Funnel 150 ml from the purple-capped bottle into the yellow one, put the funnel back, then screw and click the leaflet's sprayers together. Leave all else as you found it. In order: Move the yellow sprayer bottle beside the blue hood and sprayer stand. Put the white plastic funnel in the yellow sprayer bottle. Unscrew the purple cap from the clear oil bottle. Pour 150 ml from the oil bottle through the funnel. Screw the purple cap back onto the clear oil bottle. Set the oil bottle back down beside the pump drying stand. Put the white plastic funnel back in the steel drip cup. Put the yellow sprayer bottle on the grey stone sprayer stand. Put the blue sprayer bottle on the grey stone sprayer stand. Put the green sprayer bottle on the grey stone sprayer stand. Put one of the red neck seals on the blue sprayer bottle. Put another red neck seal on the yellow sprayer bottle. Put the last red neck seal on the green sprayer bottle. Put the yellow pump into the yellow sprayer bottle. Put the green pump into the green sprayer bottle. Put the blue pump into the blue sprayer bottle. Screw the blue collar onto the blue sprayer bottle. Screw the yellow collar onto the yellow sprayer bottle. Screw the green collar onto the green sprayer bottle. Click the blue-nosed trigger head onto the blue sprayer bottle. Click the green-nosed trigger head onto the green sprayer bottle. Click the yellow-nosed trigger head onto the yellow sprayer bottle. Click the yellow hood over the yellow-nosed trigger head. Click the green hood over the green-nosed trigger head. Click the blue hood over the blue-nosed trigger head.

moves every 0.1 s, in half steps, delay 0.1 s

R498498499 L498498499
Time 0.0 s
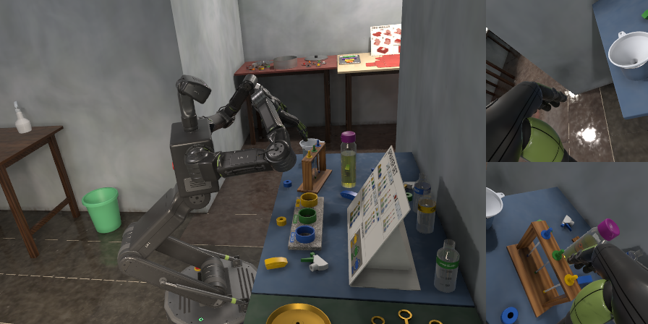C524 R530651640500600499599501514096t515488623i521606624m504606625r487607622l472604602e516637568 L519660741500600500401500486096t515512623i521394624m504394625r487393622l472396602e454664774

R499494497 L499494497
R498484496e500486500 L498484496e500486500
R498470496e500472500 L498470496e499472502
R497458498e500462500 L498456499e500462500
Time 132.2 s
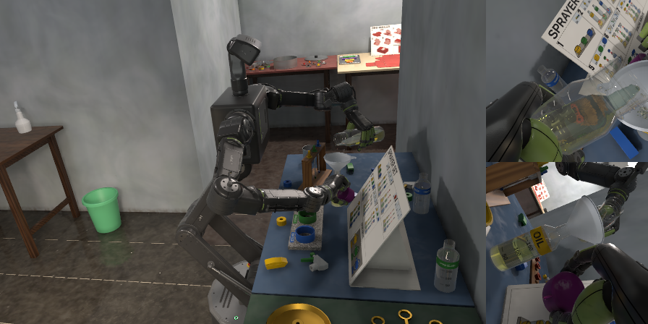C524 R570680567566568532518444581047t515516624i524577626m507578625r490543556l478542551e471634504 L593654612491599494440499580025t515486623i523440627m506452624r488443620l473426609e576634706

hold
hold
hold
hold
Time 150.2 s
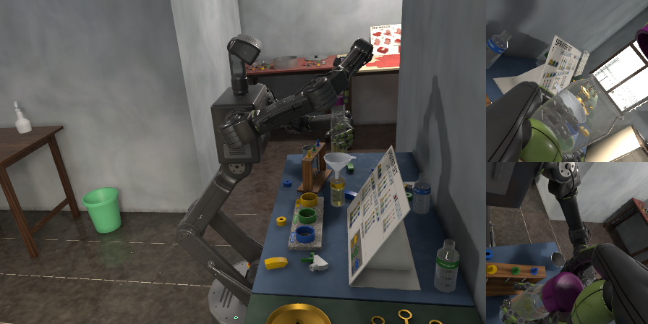C524 R580613637500600499446501584047t516515624i524577625m507577625r490543556l478542551e550585563 L573649630421505439439497579024t515486623i523440627m506453624r488443620l473426609e545666730

R498500503491500503500 Lt506461490r500502500
R502504511477500509500
R504506519470500511500
R504508519469500510500e503488584
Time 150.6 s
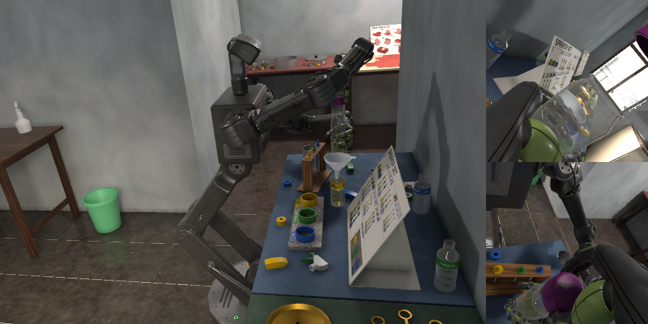C524 R580614639495599488446507584047t516515624i524577625m507577625r490543556l478542551e551584569 L573649630421505439439497579024t515486623i523440627m506453624r488444621l473426609e545666730

R499504512478500507500e500492560
Re499498526
R496498495 Lr500503499
L496496495
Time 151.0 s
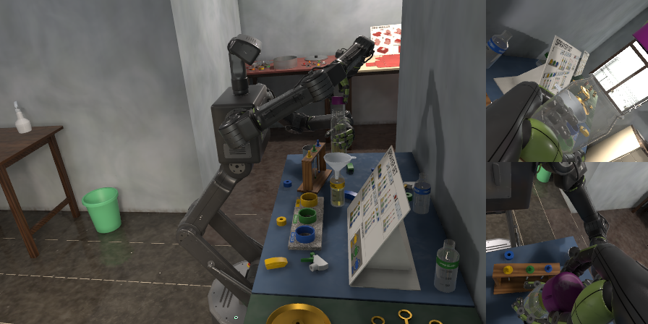C524 R581615641491597476446516583047t516515624i524577625m507577625r490543556l478542551e551583581 L573649630421505439439497579025t515486623i523440627m506453624r488444621l473427609e545666730

hold
R497502501
R497506501
R497510498
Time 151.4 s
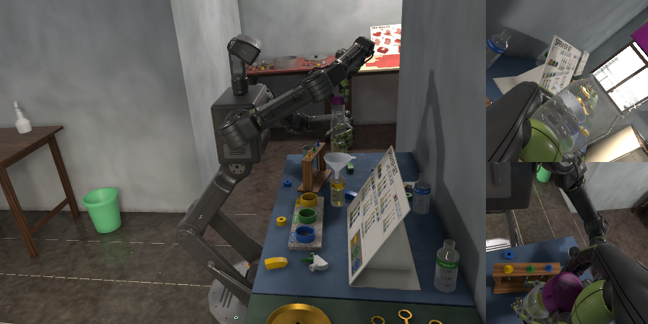C524 R581616641491597476446516583047t516515624i524577625m507577625r490543556l478542551e551583581 L573649630421505439439497579025t516486623i523440627m506453624r488444621l473427609e545666730

R497510498
R496506495
R494502491
R492498487 Lt504461490
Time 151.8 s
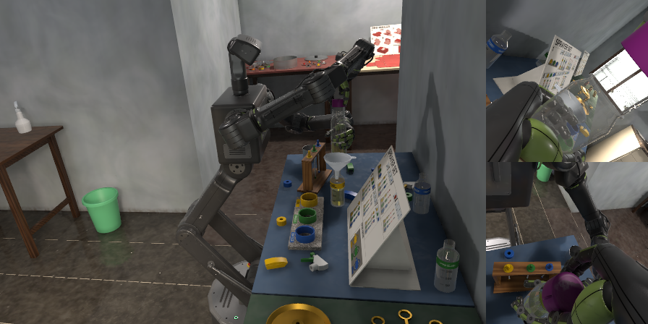C524 R581618640491597476446516583047t516515624i524577625m507577625r490543556l478542551e552584580 L573649630421505439439497579025t516486623i523440627m506453624r488444621l473427609e545666730

R492498487
R493500488507500497500
R493502488517500492500
R493504488527500489500t503543486
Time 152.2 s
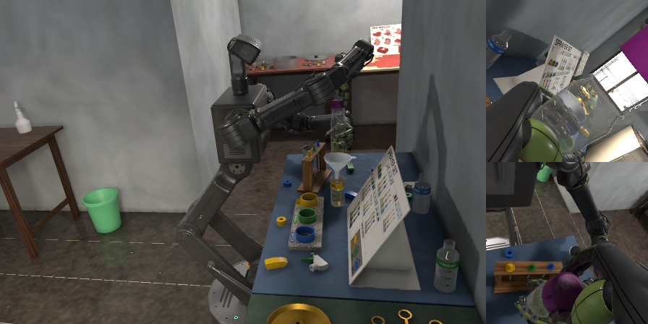C524 R580618638493598479446514583047t516515624i524577625m507577625r490543556l478542551e552584576 L573649630421505439439497579025t515486623i523440627m506453624r488444621l473427609e545666730

R493506488531500490500e496516432
R494508491526500491500
R496508499
R498508503
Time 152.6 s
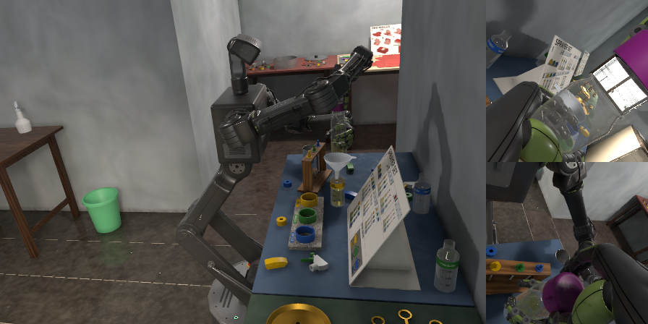C524 R579620637500600498447501584047t515515624i524576625m507578625r490543556l478542551e551587562 L573649629421505439439497579024t515486623i523440627m506453624r488444621l473427609e544666730

R499508504
R497512501
R497512498500500500500
R498496496t505542487 L498496496500500500500
